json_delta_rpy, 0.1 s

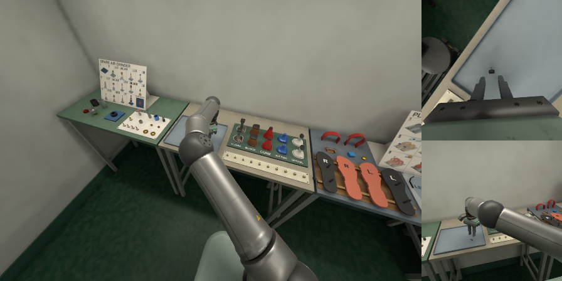R 564 394 55, -11 11 -99, 72 70 0, 28. Base. Camera 6 176 706, 63 22 -75, 33 -94 0

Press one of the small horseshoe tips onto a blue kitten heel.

{"arm": {"position": {"x": -0.2, "y": 0.6, "z": -3.9}}}
